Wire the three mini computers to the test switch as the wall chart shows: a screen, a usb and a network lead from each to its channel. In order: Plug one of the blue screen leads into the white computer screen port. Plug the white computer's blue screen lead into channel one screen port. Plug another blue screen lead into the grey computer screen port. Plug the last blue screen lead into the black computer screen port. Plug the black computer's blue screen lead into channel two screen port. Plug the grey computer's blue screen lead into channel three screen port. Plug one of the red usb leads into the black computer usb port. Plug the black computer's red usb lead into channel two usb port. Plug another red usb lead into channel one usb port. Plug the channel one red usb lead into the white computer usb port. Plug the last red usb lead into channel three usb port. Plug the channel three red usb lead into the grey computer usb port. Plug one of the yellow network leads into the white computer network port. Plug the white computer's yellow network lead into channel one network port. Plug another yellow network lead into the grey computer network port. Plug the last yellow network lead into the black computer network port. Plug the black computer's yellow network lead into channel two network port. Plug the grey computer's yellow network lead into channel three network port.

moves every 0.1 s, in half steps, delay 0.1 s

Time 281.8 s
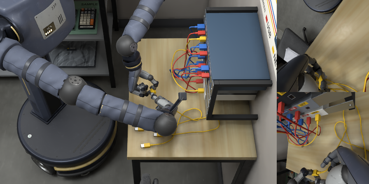C557 R507823458447529580565574517012t515528624i515566625m506544574r490540566l478539559e441777433 L505825462578552465559420512004t518467606i518441608m506455563r490457556l478458551e515755545

R486506524t500506500
R489502512t500505500i500496500
Rt500504500i500496500
Rt500504500i500496500
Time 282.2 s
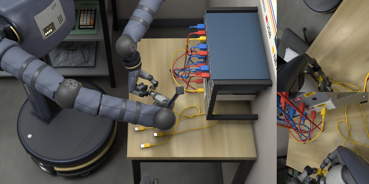C557 R505823460447529579565574517004t515534624i515562625m506543574r490540566l478539559e438775429 L505825462578552465559420512004t518467606i518441608m506455563r490457556l478458551e515755545

R501502503502502501500t500504500i500495500
Rt500505500i500501500
R498500499t501506498i501493498
R498500499503500499500t502520492i503480492m500500498r500500498l500500498
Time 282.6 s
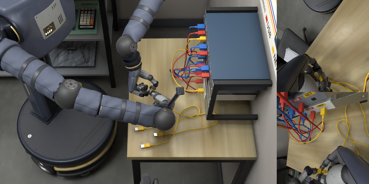C557 R505824460447528580565574517001t515536625i515561626m506543574r490540566l478539559e438775429 L505825462578552465559420512004t518467606i518441608m506455563r490457556l478458551e515755545

Rt504531485i506468485m500500497r500500497l501500497 Lt500490495i502509495
Rt504534483i507466483m500500497 Lt500497499i501503499
Rm500500497r500500497l501501497 Lt500501500i500499500
Rm500500497r500500497 Lt500502500i499498500
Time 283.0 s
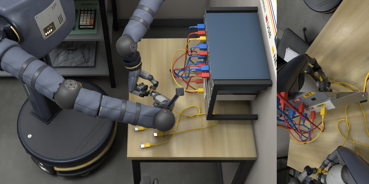C557 R505824460447528580565574517000t515537624i516559625m506544570r490540562l479540556e438776429 L505825462578552465559420512005t518467607i518440608m506455563r490457556l478458551e515755545

Rm500500497l501501498 L500500500498502499500t500504501i499496500
Rt505534483m500500497r500500497l500500498 Lt500505500i499496500
L498498503t499506500i499493500m500501505r500502504l501502502
Rm500500497r500501497l500500498 L488492507m500500506r500501504l501503503
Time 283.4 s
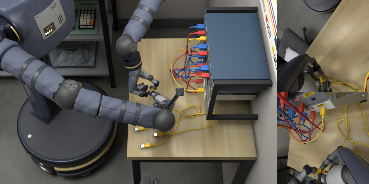C557 R505824460447527580565574517000t515537624i516559625m506544567r490540559l479540554e438776429 L505825462578552464559420512014t518473607i517434608m506456565r490458558l478459552e515755546

L476484510m500500506r500502507l500501504
L465476515500498500500i500499500m500500506r500500504l500501503
Ri507467482m500500497r500501498l500501499 L459474518m500501505r500500504
L465478515m500501504r500500502l501500502
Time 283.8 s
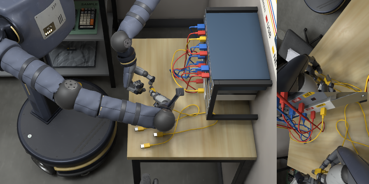C557 R505824460447527580565574517000t515537624i516558625m506544565r490541558l479540552e438776429 L499821465578552465559420513016t517475607i517432608m506456572r490459563l478461556e515752546

L477484509503500499500r500500502l501500502
Rm500501499r499501499l500501499 L489492505r500500502
Ll500500502
L500500500r500501501l500500502
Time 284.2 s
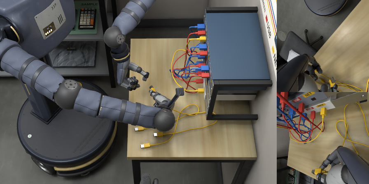C557 R505824460447527580565574517000t515537624i516558625m506545563r490543556l478542551e438776429 L496819466578552465559420512016t517475607i517432608m506457574r490459566l478461559e514751545

Lr500501501
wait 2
R502498497502508504500 L499502502495494504500
R505496493504516508500 L499504502492486509500
R506496487509524511500 L498506503488478511500
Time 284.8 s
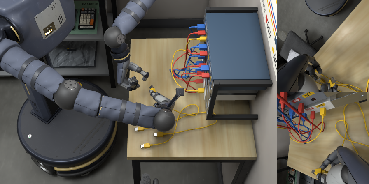C557 R506823459451525584564576515000t515537624i516558625m506545563r490543556l478542551e437776427 L496819467578553467560422517016t517475607i517432608m506457574r490460566l478461559e514752546

R508494484513530513500 L499506504484472513500
R510494482511534515500 L498508506483470515500
R508492484513534516500 L497508505482472516500
R508494484513534516500 L497508505480472515500
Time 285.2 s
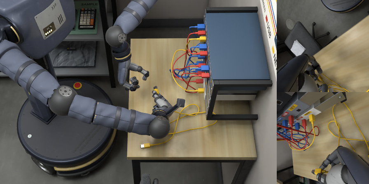C557 R509821456470512595558581508000t515537624i516558625m506545563r490543556l478542551e431776421 L495821468578558477562432540016t517475607i517432608m506457574r490460566l478461559e516756549

R508494484513534516500 L499506504480470515500
R508494484511534515500 L499508504483470515500
R508492484511534515500 L498508506483472515500
R508492484513534516500e470490473 L498508506483472515500
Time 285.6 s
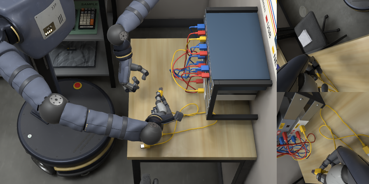C557 R511820453491503600550586502000t515537624i516558625m506545563r490543556l478542551e425776414 L495823469576564485559445559016t517475607i517432608m506457574r490460566l478461559e517762553

R510492485513536516500e468488473 L500506507482470516500
R509492487511534515500e471484475 L500506507480470515500
R507492486511534515500e468484476 L498508506481470514500
R507492486513534516500 L498508506483470515500
